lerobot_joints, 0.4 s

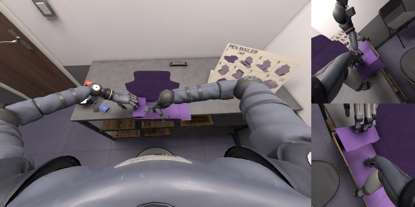R joints 67 29 -103 110 50 -67 65, 378 -38 839, -36 -15 -92, 81 44 -39, 96, tips 15 -8 123, 21 103 125, 4 104 125, -12 104 122, -28 102 103. L joints 57 55 -87 97 124 -44 -82, 428 138 874, -1 -26 -97, 8 96 -26, 66, tips 15 -8 124, 22 -87 125, 4 -90 125, -12 -87 122, -27 -87 110. Torso joints 765. Base. Head -3 60. Camera 113 -3 1460, 50 -3 -87, -5 -100 0
{"right_j1.pos": 66.8, "right_j2.pos": 28.6, "right_j3.pos": -103.1, "right_j4.pos": 110.3, "right_j5.pos": 49.6, "right_j6.pos": -67.1, "right_j7.pos": 64.6, "right_grip.pos": 100, "right_thumb_x.pos": 15.4, "right_thumb_y.pos": -7.5, "right_thumb_z.pos": 123.1, "right_index_x.pos": 21.0, "right_index_y.pos": 102.9, "right_index_z.pos": 124.8, "right_middle_x.pos": 4.2, "right_middle_y.pos": 104.0, "right_middle_z.pos": 124.8, "right_ring_x.pos": -12.5, "right_ring_y.pos": 103.9, "right_ring_z.pos": 121.7, "right_little_x.pos": -28.3, "right_little_y.pos": 102.3, "right_little_z.pos": 102.8, "left_j1.pos": 56.8, "left_j2.pos": 54.6, "left_j3.pos": -87.1, "left_j4.pos": 97.2, "left_j5.pos": 123.5, "left_j6.pos": -44.0, "left_j7.pos": -82.0, "left_grip.pos": 69, "left_thumb_x.pos": 15.1, "left_thumb_y.pos": -7.9, "left_thumb_z.pos": 123.9, "left_index_x.pos": 21.5, "left_index_y.pos": -87.4, "left_index_z.pos": 125.1, "left_middle_x.pos": 3.9, "left_middle_y.pos": -90.3, "left_middle_z.pos": 125.0, "left_ring_x.pos": -12.0, "left_ring_y.pos": -86.7, "left_ring_z.pos": 122.0, "left_little_x.pos": -27.2, "left_little_y.pos": -87.4, "left_little_z.pos": 109.7, "t1.pos": 765.5, "forward.pos": 0.0, "left.pos": 0.0, "turn_left.pos": 0.0, "pan.pos": -3.0, "tilt.pos": 60.3}

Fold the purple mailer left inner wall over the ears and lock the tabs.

{"right_j1.pos": 66.5, "right_j2.pos": 28.2, "right_j3.pos": -103.3, "right_j4.pos": 108.5, "right_j5.pos": 52.0, "right_j6.pos": -66.6, "right_j7.pos": 62.9, "right_grip.pos": 100, "right_thumb_x.pos": 13.8, "right_thumb_y.pos": -5.5, "right_thumb_z.pos": 123.1, "right_index_x.pos": 20.5, "right_index_y.pos": 103.1, "right_index_z.pos": 125.1, "right_middle_x.pos": 6.0, "right_middle_y.pos": 109.6, "right_middle_z.pos": 125.2, "right_ring_x.pos": -12.6, "right_ring_y.pos": 104.8, "right_ring_z.pos": 121.6, "right_little_x.pos": -28.3, "right_little_y.pos": 102.3, "right_little_z.pos": 102.8, "left_j1.pos": 57.1, "left_j2.pos": 54.0, "left_j3.pos": -87.8, "left_j4.pos": 96.4, "left_j5.pos": 122.5, "left_j6.pos": -44.2, "left_j7.pos": -81.1, "left_grip.pos": 51, "left_thumb_x.pos": 15.0, "left_thumb_y.pos": -7.8, "left_thumb_z.pos": 123.9, "left_index_x.pos": 20.9, "left_index_y.pos": -83.3, "left_index_z.pos": 126.0, "left_middle_x.pos": 3.9, "left_middle_y.pos": -79.9, "left_middle_z.pos": 126.3, "left_ring_x.pos": -12.1, "left_ring_y.pos": -86.5, "left_ring_z.pos": 122.0, "left_little_x.pos": -28.2, "left_little_y.pos": -90.9, "left_little_z.pos": 108.3, "t1.pos": 764.4, "forward.pos": 0.0, "left.pos": 0.0, "turn_left.pos": 0.0, "pan.pos": -3.0, "tilt.pos": 60.3}
